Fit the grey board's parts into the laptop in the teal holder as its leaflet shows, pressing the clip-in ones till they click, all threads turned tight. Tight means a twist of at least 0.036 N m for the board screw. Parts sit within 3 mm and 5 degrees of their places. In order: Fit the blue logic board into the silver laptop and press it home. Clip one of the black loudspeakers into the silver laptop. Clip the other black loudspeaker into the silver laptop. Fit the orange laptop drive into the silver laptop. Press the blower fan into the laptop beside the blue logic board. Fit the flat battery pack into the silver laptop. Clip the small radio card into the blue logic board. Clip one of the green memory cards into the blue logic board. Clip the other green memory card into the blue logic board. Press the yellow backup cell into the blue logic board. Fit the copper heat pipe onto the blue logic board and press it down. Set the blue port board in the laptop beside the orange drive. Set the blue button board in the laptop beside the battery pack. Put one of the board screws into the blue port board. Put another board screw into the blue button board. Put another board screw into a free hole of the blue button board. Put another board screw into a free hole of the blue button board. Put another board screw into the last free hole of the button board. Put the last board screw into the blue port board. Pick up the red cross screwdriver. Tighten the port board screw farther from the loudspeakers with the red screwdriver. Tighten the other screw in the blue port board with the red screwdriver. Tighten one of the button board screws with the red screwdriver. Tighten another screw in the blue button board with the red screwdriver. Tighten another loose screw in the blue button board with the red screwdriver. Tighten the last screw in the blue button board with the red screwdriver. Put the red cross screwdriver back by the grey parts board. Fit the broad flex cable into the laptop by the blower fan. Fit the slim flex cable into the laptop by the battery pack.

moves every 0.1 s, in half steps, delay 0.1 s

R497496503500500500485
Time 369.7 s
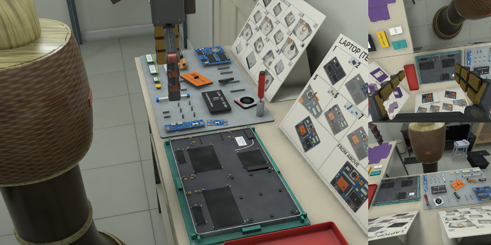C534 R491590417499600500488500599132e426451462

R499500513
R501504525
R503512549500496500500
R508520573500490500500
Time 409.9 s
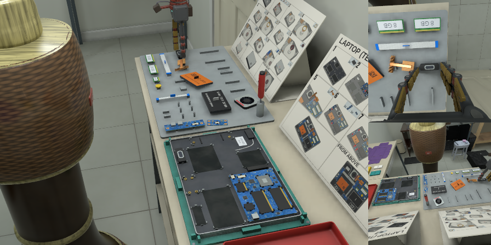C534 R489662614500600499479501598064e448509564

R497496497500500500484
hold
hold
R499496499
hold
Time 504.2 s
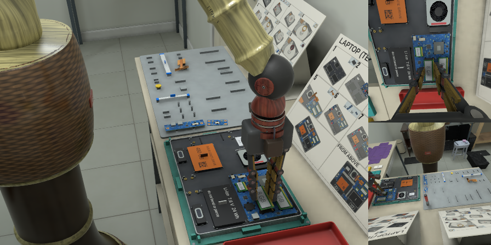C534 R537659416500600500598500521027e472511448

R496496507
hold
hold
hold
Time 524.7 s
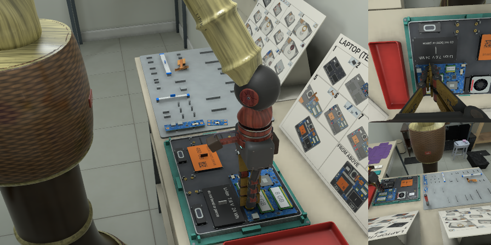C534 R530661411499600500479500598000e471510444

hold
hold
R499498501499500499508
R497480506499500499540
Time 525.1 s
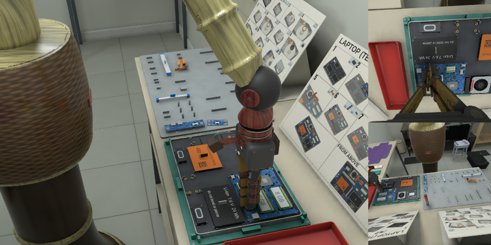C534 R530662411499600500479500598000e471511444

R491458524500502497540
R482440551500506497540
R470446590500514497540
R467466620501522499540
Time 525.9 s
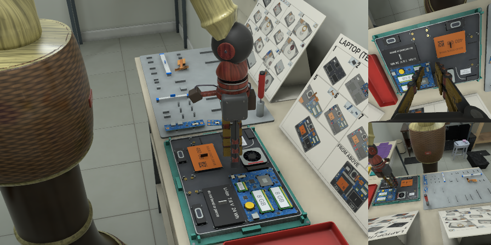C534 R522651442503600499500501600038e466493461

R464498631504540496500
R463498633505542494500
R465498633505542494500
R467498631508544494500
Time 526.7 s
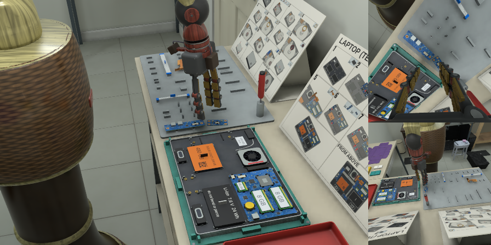C534 R509651495512599500556493583057e461484493

R468498630510544495500
R467498631510544495500
R467498631511544494500
R464498631511542494500
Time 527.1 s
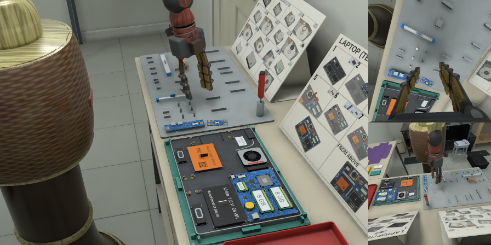C534 R502651522516599501579487560057e453485509

R464498631513540495500
R465498633513538495500
R467498631511536497500
R467498631511534497500
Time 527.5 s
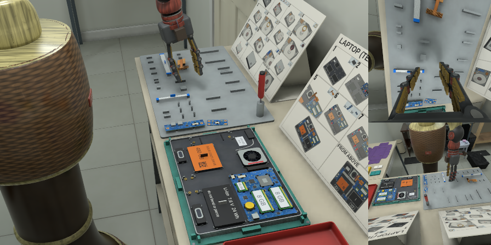C534 R495651549520598502592480533057e439490521

R468500624511530497500
R469504614510524498500
R477506594507518498500
R484508575507514498500
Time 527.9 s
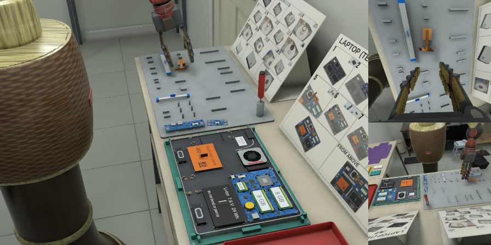C534 R489652574523597503597477511057e430497531

R490510551504508498500
R495512534503504500500
R498512517503502500500
R500508506
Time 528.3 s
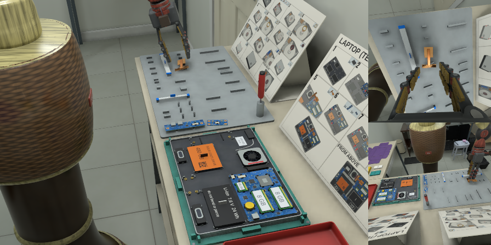C534 R487655586524597503597476504057e429502538

R500504500
hold
hold
hold
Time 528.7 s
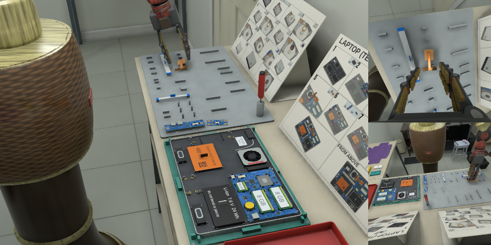C534 R487657588524597504597476503057e430504539

hold
hold
R500498494
hold
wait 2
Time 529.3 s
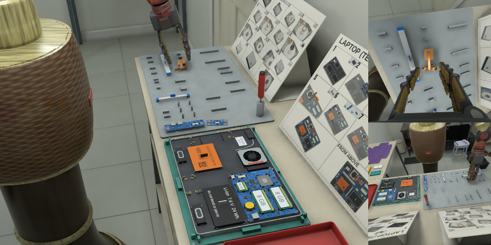C534 R487657587524597504597476503057e430504538

R497496497
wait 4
R500484497500500500481
R497472500
R492468517494502497500
R487476531487504496500
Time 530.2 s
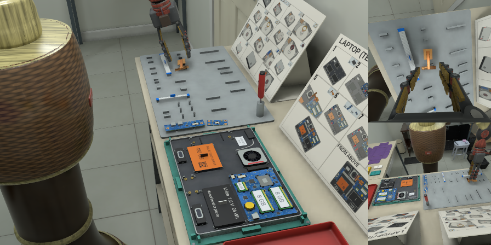C534 R487654587524597503597476503055e429502538

R488490541483504495500
R491506536484504496500
R496518521491504497500
R502518507497502497500
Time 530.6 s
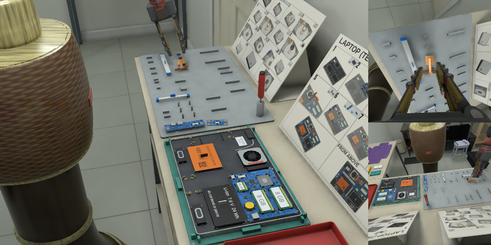C534 R485653595527596492596473503038e427505545

R503512497
R501504496
R500500497
hold
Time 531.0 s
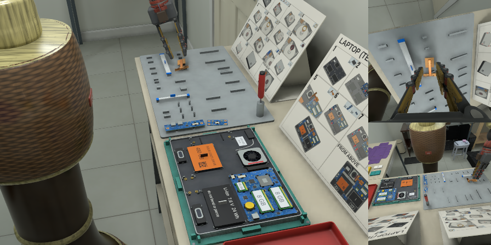C534 R486656596528596491596472503038e427508547

hold
hold
hold
hold
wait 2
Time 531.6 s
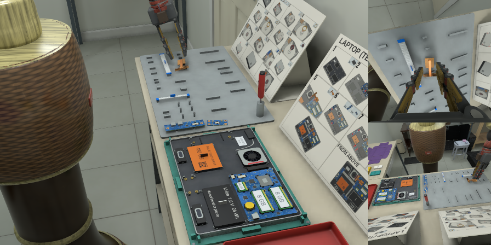C534 R486657596528596492596472503038e428509547

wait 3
R500504497
R503512497
R504520496
R508522497
R505520494
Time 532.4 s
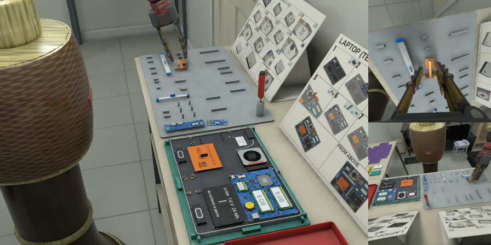C534 R487659596528596491596472503038e429511548

R504514496
R500506497
R498502496
R499498499
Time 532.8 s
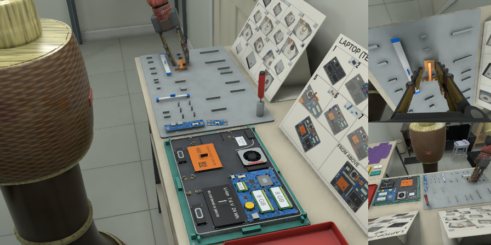C534 R488663595528596491596472503038e430514548

hold
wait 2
R499498499500500500487
hold
hold
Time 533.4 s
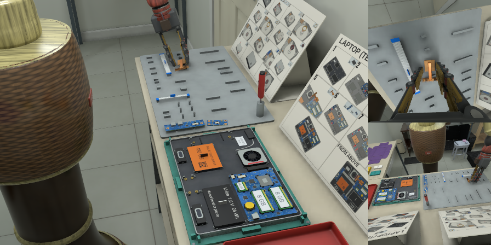C534 R488664595528596491596472503038e430514549

hold
hold
R498496496
hold
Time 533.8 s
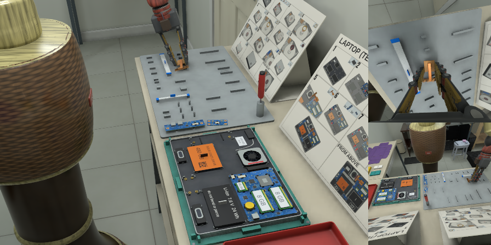C534 R488664595528596491596472503029e430514549

hold
hold
hold
R497480497
R498464493500498500500
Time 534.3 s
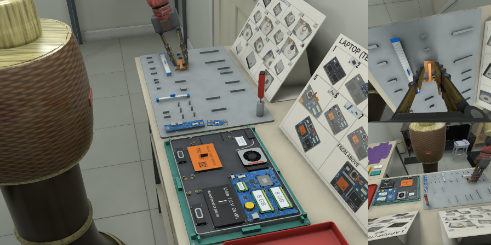C534 R488664595528596491596472503029e430514549

R506446476499494501500
R516444449496488502500
R526452417493474504500
R534468392490460507500
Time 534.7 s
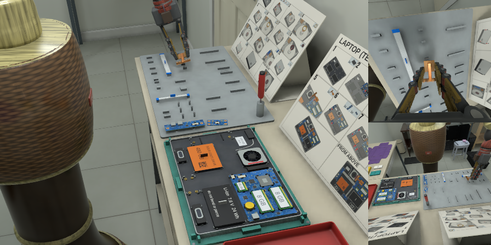C534 R490654589528596492596473510029e429506544

R538482382489450509500
R538490384488446510500
R535496387488442510500
R535496390488438510500
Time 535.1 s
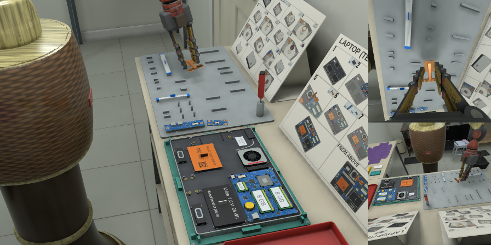C534 R498651565523597495587482545029e435497532

R532496390487434507500
R532496393487432507500
R531496397489432509500
R530496402489432509500
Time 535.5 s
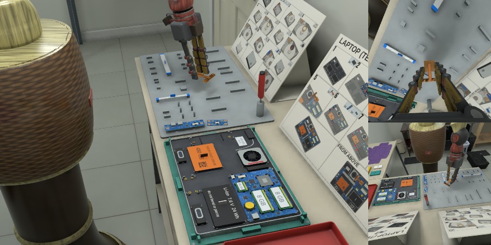C534 R505651543518598498558491581029e445491522

R529498406490434507500
R527498410493436507500
R526496414495436506500
R525496416495436506500
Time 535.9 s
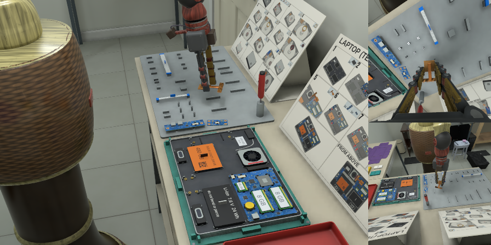C534 R511651524513599500516498599029e457487512

R526496414496436504500
R526496412496434504500
R530496407496432504500
R528498403496428504500
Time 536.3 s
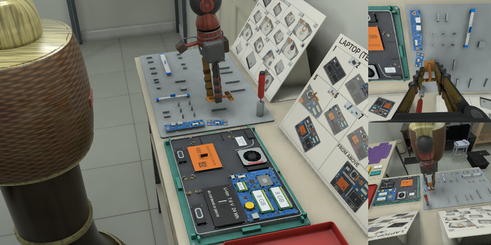C534 R517651507508600503470499595029e464487500

R531496400499428504500
R533496399500428503500
R531496397501428501500
R532496396501428501500
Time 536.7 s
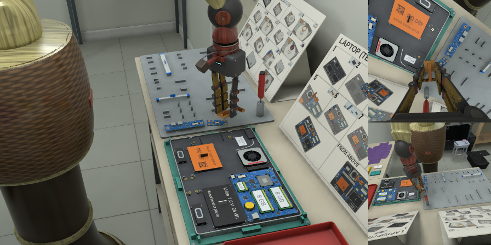C534 R524651486502600506427497568029e467490487

R532496393501430501500
R534496392503434500500
R534498392503436500500
R534498392503440500500
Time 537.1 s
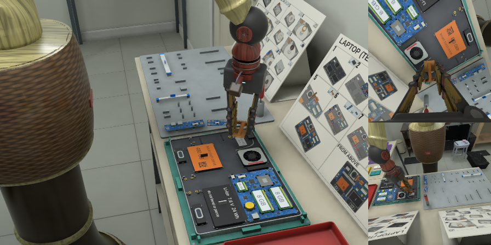C534 R531651464497599510403495526029e471496473

R534502394501446499500
R530504407503456497500
R525506422503466497500
R517510439501476499500
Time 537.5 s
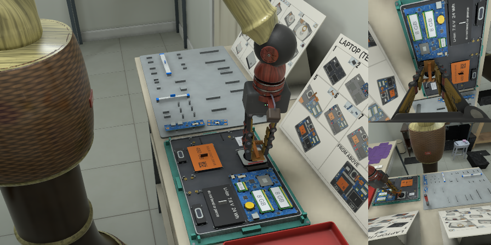C534 R538652443493599512401495490029e474504460

R512514456500482500500
R506518476
R504518487499496499500
R498514496
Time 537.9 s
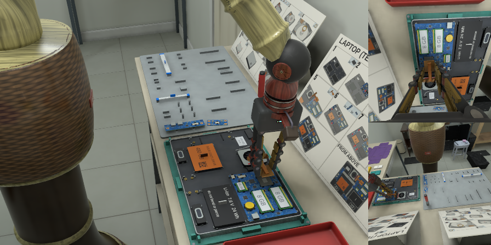C534 R541656434492599512402495479029e477511454

R497506500
R497500503
R497500503
hold
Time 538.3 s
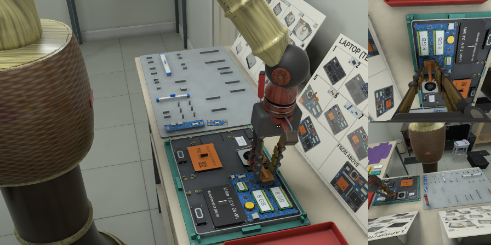C534 R541658434493599511402495479029e477513453

hold
hold
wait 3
R497494506
hold
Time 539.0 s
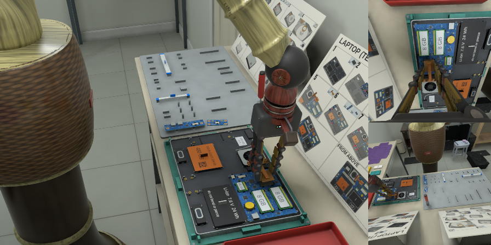C534 R541658434493599511402495479029e477513453

R496496504
hold
hold
hold
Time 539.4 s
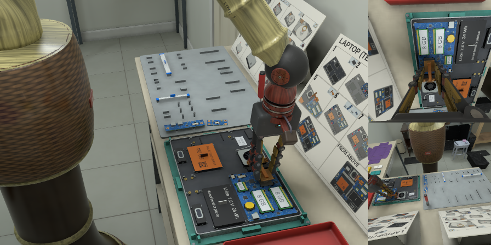C534 R540658435493599511402495479029e477513454

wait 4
R497500500
R499504499500502497500
R499508499
R499506499500502497500
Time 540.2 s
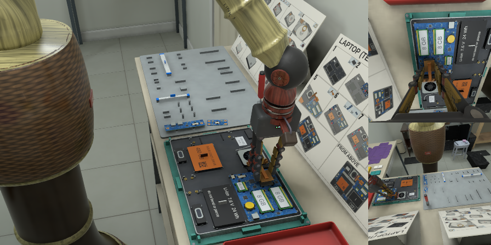C534 R540659434493599511402495479029e477513453

R499504501
R497502503
R497502503
R497500503
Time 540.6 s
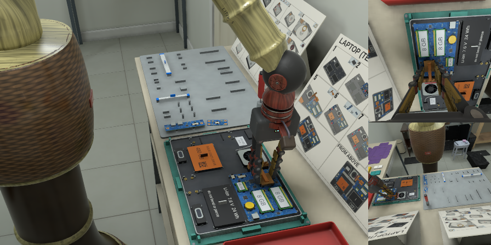C534 R541661434494599511402497480029e477515453

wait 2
R497500503500500500510
R497500503500500500507e510504498
Re510504498
hold
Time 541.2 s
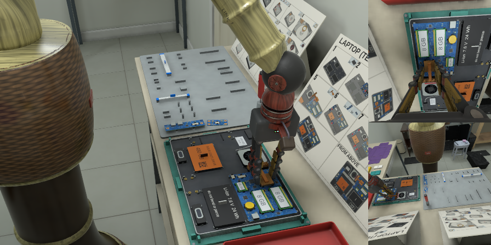C534 R541661434494599511402497480029e478515453

hold
hold
hold
hold
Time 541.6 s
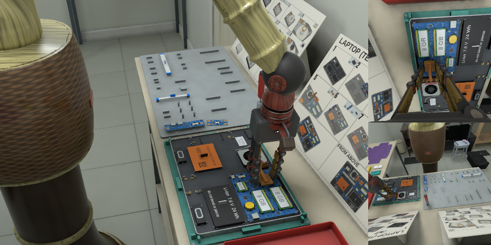C534 R541662434494599511402497480036e478514453

R496486502
R497478500499500499478
R499478499497500497500
R499488499494500497500
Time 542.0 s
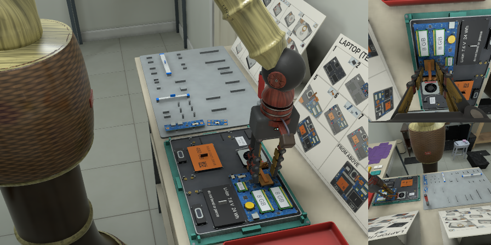C534 R540660434495599511402497480036e477513453

R498496496489498495500
R498498496484498493500
R498496496487498493500
R500494497491500495500
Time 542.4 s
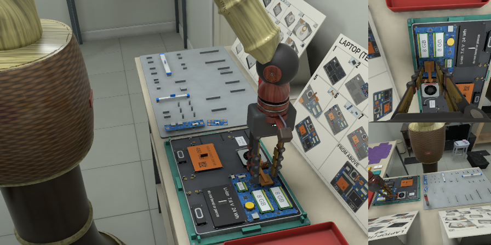C534 R541659433498600503402499479036e476510455

R499500499496500499500
R499504501
R499504501
R497504503
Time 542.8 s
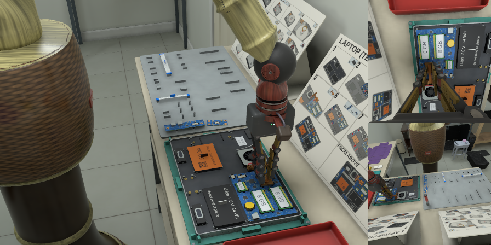C534 R541660432500600500402500479014e476510456

R496504502
R496504502
R499504501
R499506501
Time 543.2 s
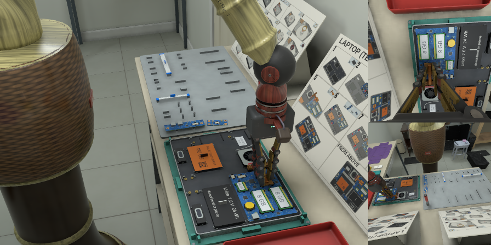C534 R541661432500600500402500479014e477511456

R499510501
R499512501
R499516501
R499518501
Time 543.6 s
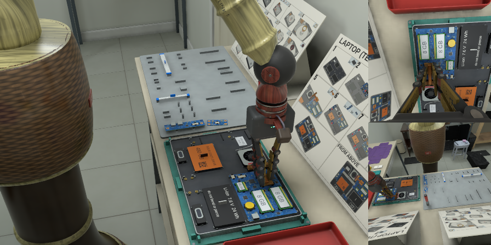C534 R541661432500600500402500479014e477512456

hold
hold
R497502500499500499503
R497486503500500497527
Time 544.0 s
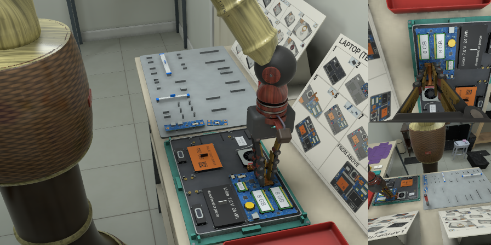C534 R541662433499600500402499479014e478512456

R485464516
R467446535
R440450567
R419470591
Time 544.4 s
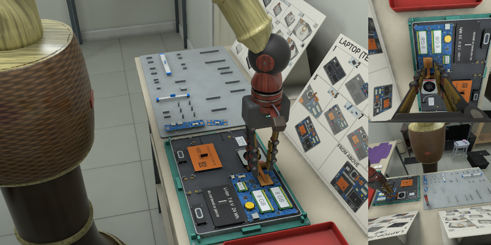C534 R537655437501600500402501479031e474505458

R411486603500500503500
R414494603
R415500601
R412500601
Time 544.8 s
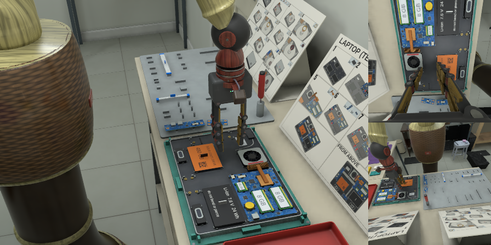C534 R520652458500600499402500479042e467493469

R411498603
R411498603
R418500596
R427500583
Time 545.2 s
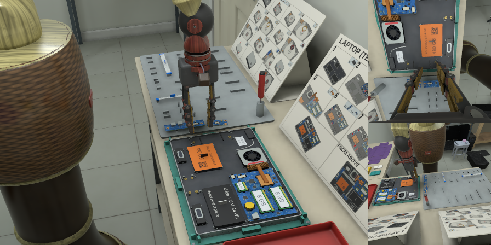C534 R502653479500600499402500479042e461487481

R441502568
R455504554
R467506538
R475506526
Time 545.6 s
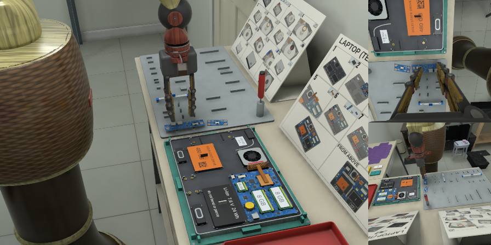C534 R491654492500600499402500479042e458484491

R485506513500500500500
R493506504
R497506500
hold
